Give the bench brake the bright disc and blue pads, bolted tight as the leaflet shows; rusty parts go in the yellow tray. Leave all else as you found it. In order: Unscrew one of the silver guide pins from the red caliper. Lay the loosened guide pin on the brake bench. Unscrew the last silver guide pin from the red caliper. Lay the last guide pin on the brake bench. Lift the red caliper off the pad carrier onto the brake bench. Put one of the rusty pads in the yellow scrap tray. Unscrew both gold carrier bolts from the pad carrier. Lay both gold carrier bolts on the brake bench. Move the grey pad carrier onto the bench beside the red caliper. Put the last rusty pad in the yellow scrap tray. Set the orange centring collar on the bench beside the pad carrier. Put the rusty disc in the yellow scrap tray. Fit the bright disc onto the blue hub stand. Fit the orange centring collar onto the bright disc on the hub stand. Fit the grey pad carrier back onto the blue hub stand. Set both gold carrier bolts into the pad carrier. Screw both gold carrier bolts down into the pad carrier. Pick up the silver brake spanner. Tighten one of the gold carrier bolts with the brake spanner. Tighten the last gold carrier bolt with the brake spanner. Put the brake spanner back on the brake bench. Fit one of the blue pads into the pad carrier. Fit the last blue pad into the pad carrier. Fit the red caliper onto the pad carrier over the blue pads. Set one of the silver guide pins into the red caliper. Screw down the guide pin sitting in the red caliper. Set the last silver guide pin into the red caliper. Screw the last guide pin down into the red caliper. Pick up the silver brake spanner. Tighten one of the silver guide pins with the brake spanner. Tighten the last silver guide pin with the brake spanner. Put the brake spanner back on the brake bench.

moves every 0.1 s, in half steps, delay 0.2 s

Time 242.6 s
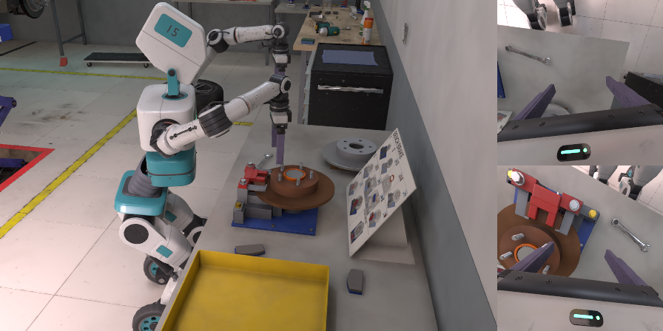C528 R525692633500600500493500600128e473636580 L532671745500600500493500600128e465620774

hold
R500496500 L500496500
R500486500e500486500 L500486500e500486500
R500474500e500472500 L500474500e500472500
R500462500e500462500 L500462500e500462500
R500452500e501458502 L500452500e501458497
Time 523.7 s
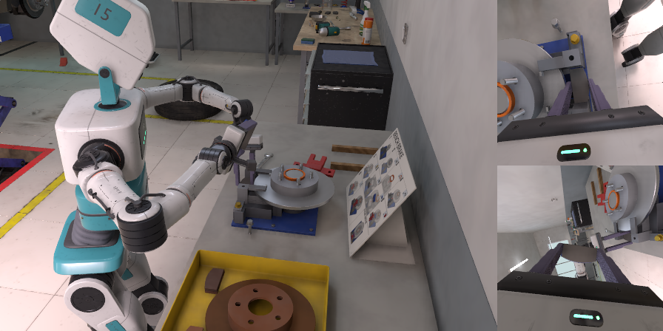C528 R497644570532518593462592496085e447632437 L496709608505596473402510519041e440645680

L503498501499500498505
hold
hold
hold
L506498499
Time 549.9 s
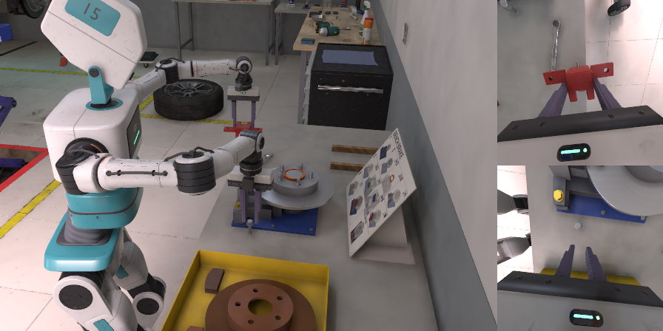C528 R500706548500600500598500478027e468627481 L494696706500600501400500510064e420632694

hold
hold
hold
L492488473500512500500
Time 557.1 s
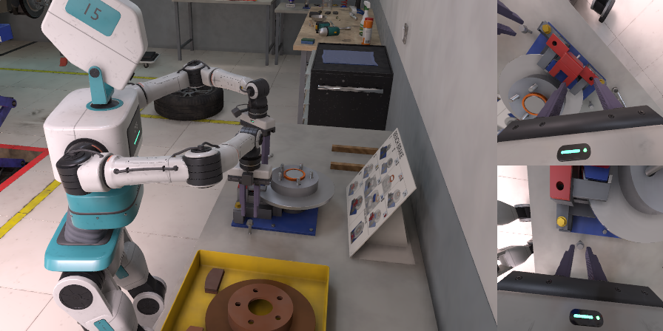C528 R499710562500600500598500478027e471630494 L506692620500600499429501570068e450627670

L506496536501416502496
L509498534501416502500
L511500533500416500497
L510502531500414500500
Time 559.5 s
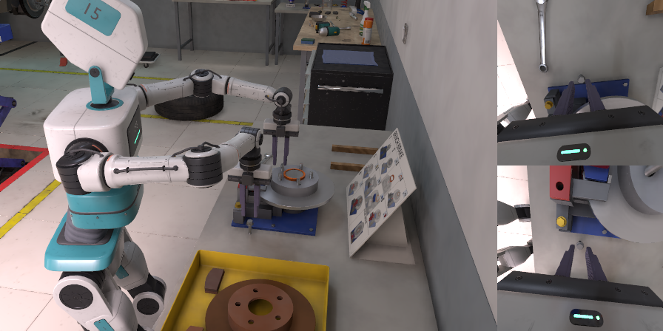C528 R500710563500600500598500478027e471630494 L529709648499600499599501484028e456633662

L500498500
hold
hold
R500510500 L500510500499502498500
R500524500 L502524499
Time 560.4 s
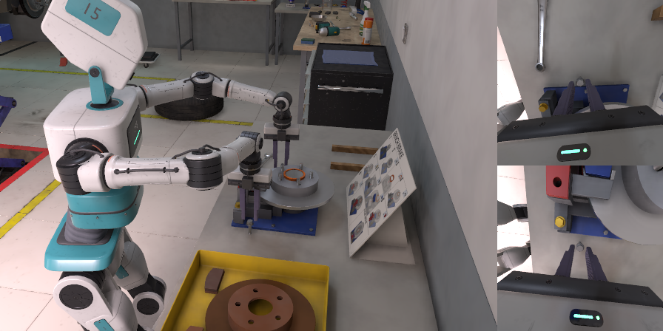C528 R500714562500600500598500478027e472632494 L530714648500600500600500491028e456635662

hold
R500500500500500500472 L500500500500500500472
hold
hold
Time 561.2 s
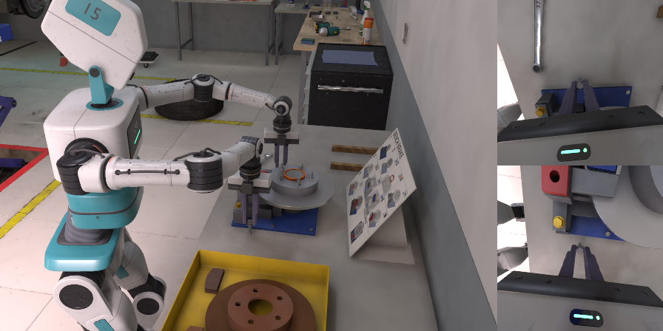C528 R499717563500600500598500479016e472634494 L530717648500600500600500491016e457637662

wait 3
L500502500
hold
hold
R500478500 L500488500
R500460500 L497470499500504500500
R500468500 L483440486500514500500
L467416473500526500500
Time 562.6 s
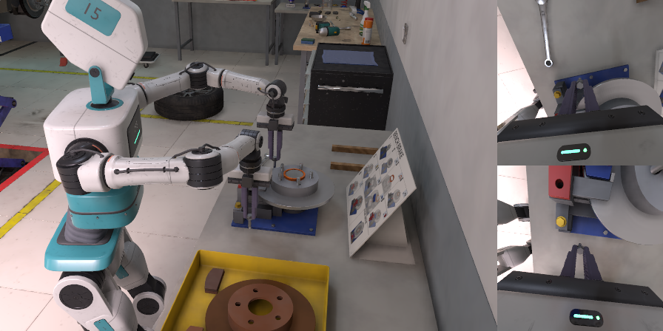C528 R499712563500600500598500479015e471631494 L522698642501600500595499469016e452628668

L427460442499540503500e475476521
L427482442499536503500
L441496455499528503500
L463500470498518501500
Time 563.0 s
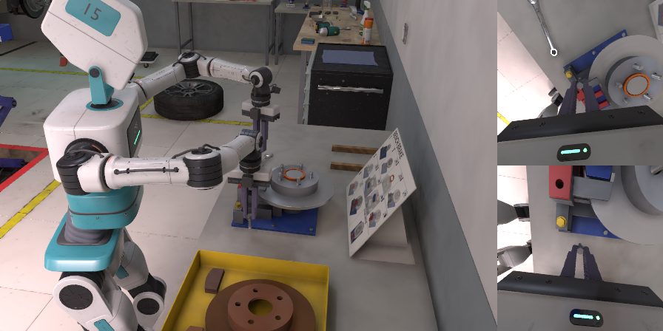C528 R499712563500600500598500479015e471631494 L507686630501600500582499442016e446619673

L482502485
hold
hold
hold
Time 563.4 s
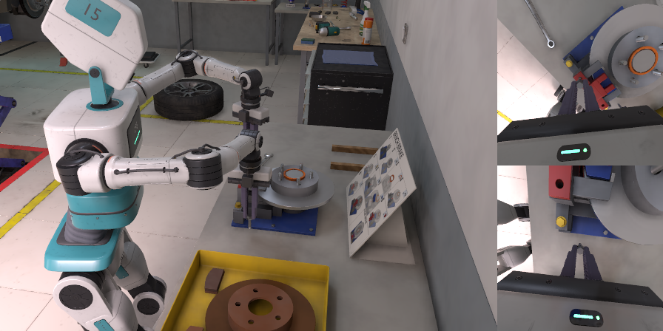C528 R499712563500600500598500479015e471631494 L500685625500600499575499433016e444619675

L500502500500496500500
L500506500501488502500
L500510500503482501500
L500512500502480499500
L500512500500480500500
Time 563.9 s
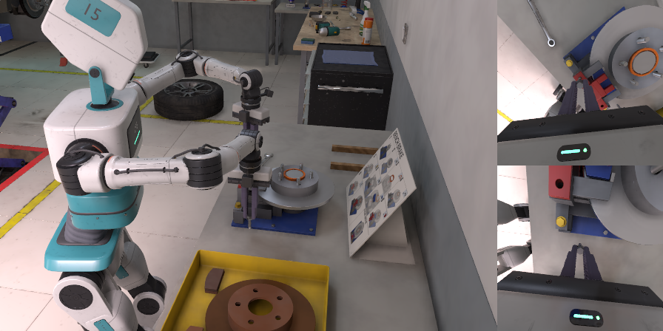C528 R499712563500600500598500479015e471631494 L500686625500600499577500437016e444619674

L498512501500482500500
L500512500500482500500
L500510500500482500500
L500510500500482500500
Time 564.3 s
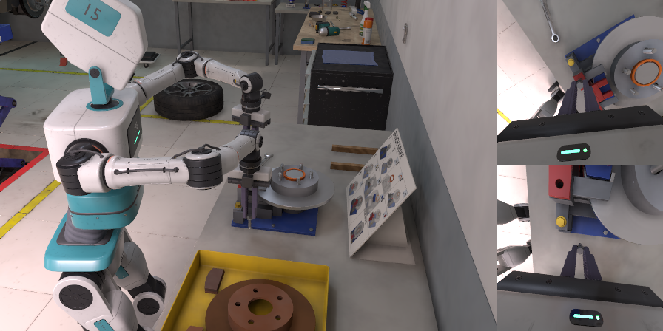C528 R499712563500600500598500479015e471631494 L500688625500600500585500448016e444619674

L499510498500484500500
L500510500500484500500
L500512500500482500500
L500512500500482500500
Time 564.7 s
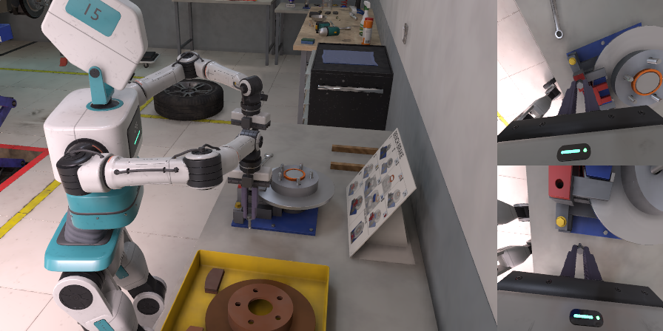C528 R499712563500600500598500479015e471631494 L500691624500600500591500459016e445620674

L500510500500482500500
L500510500500482500500
L500512500500486500500
L500512500500492500500
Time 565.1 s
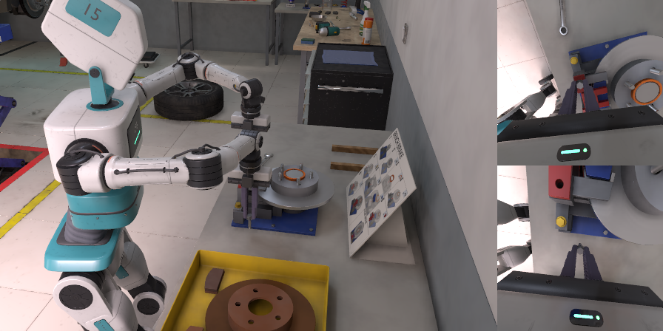C528 R499712563500600500598500479015e471631494 L500693624500600500596500474016e445621675

L500508500
L500504500
hold
hold
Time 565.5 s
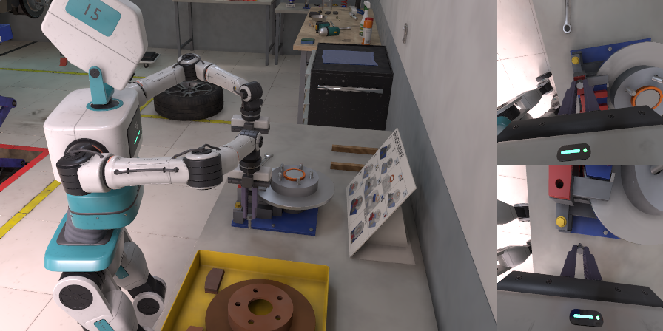C528 R499712563500600500598500479015e471631494 L500696624500600500598500481016e445622675

hold
L500504500500508500500
L500504500500546500500
L500504500500586500500e502502499
L500504500500606500500
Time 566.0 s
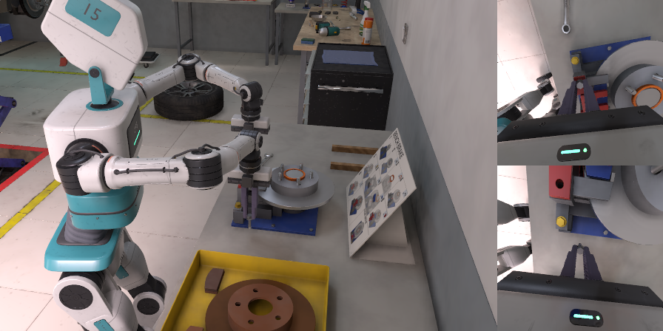C528 R499712563500600500598500479015e471631494 L500696624500600500598500478016e445622675

L500504500500610500500
L500504500500610500500
L500504500500610500500
L500504500500610500500
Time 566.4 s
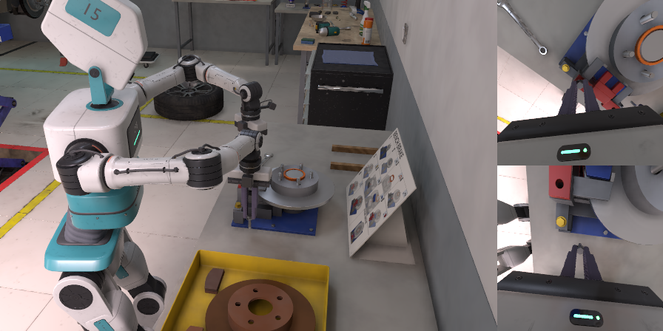C528 R499712563500600500598500479015e471631494 L500696624500600500560500420016e445623675

L500504500500610500500e502502499
L500504500500610500500
L500504500500610500500
L500504500500610500500
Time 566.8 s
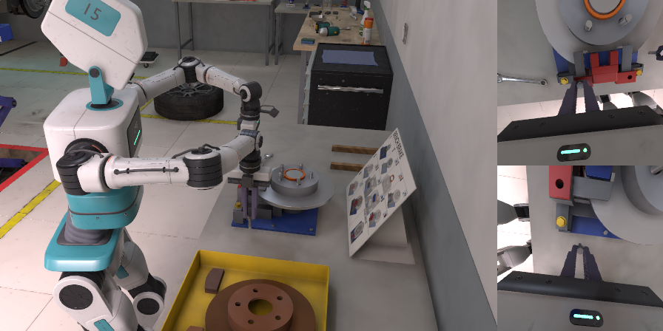C528 R499712563500600500598500479015e471631494 L500696624500600500473500404016e445625675

L500504500500610500500
L500504500500610500500
L500504500500610500500e500500500
L500504500500610500500
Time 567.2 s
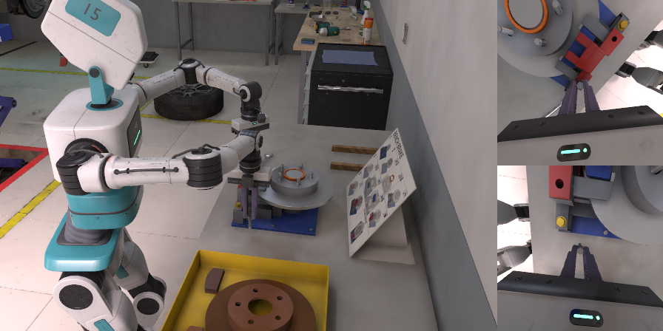C528 R499712563500600500598500479015e471631494 L500696624500600500411500454016e445626676

L500504500500610500500
L500504500500610500500
L500504500500610500500
L500504500500610500500
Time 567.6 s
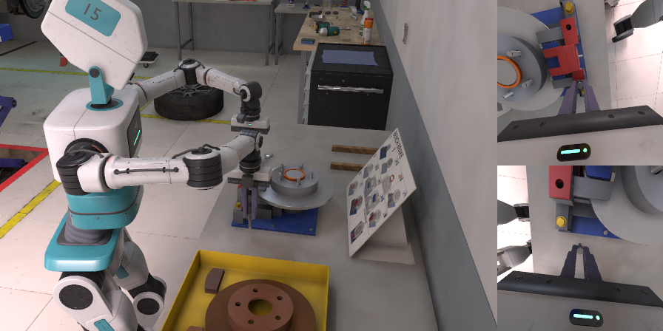C528 R499712563500600500598500479015e471631494 L500696624500600500406500533016e445627676

L500504500500610500500e500500500
L500504500500610500500
L500504500500610500500
L500504500500610500500
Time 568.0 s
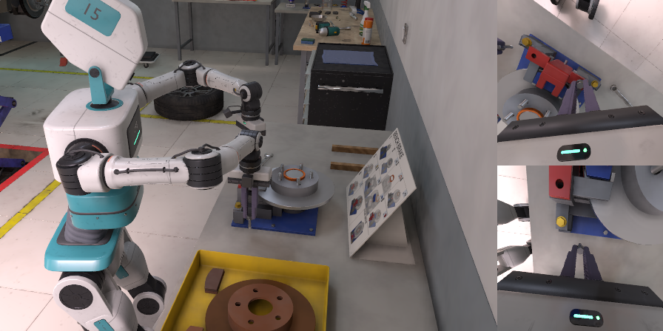C528 R499712563500600500598500479015e471631494 L500696624500600500460500592016e445628676

L500504500500602500500
L500504500500564500500
L500504500500524500500
hold
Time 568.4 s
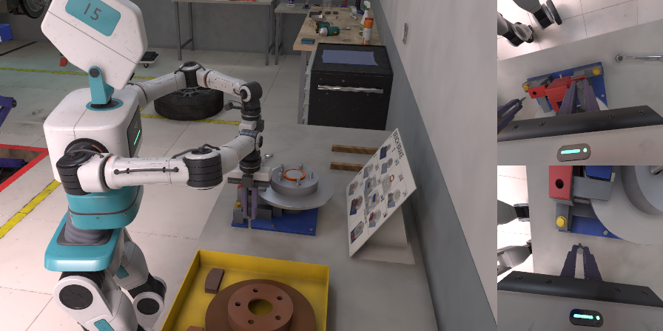C528 R499712563500600500598500479015e471631494 L500696624500600500527500596016e446630676

hold
L500500500
hold
hold
hold
L500500500500500500510
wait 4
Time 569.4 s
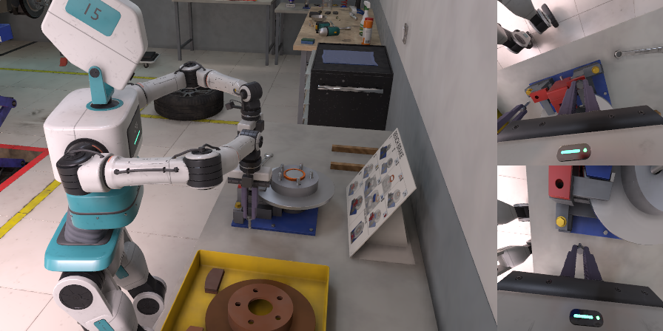C528 R499712563500600500598500479015e471631494 L500696624500600500537500593016e446630676

hold
L500500500500496500500
L500502500500462500500
L502504499500416500500
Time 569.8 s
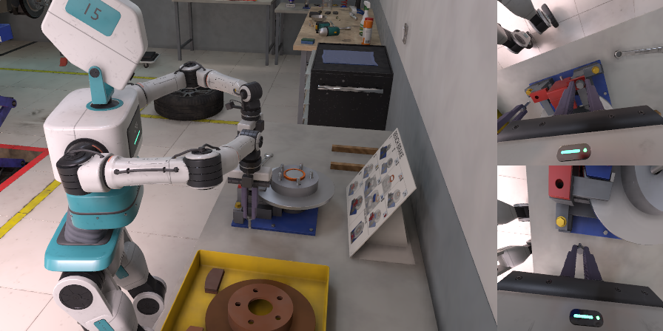C528 R499712563500600500598500479015e471631494 L500696624500600500537500593026e446630676

L502502499500390500500
L500500500500384500500
L500500500500384500500e496490502
L500500500500384500500
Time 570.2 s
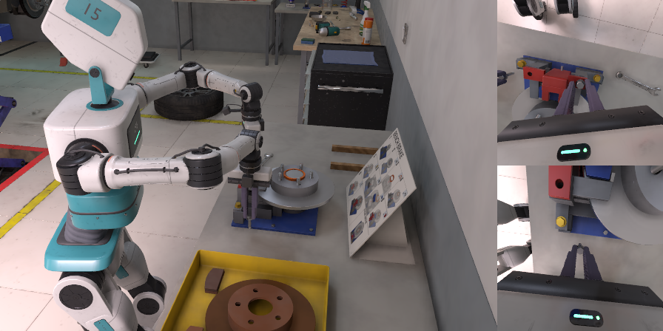C528 R499712563500600500598500479015e471631494 L500696624500600500475500597026e446630676

L500500500500386500500
L500500500500386500500
L500500500500384500500
L500500500500384500500e499488498
